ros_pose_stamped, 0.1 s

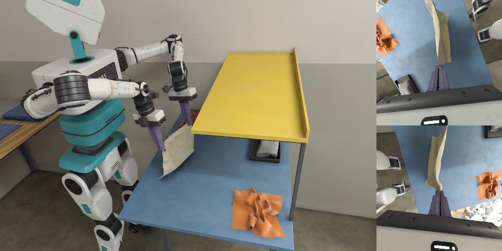R 392 -37 197, 19 3 -98, 96 -19 18, 2. L 431 178 192, 17 -9 -98, -96 19 -19, 2. Base. Camera 887 -815 841, -36 77 -52, 92 37 -9
right_pose: {position: {x: 0.3917, y: -0.0374, z: 0.1972}, orientation: {x: 0.768, y: 0.633, z: 0.084, w: 0.050}}
right_gripper: {position: 0.0016}
left_pose: {position: {x: 0.4307, y: 0.1777, z: 0.1924}, orientation: {x: -0.629, y: 0.771, z: -0.091, w: 0.038}}
left_gripper: {position: 0.0025}
base: {forward: 0.0000, left: 0.0000, turn_left: 0.000}

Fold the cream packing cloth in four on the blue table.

right_pose: {position: {x: 0.4139, y: -0.0365, z: 0.2247}, orientation: {x: 0.730, y: 0.670, z: 0.116, w: 0.072}}
right_gripper: {position: 0.0000}
left_pose: {position: {x: 0.4314, y: 0.1818, z: 0.2192}, orientation: {x: -0.664, y: 0.736, z: -0.115, w: 0.063}}
left_gripper: {position: 0.0000}
base: {forward: 0.0001, left: -0.0001, turn_left: 0.000}
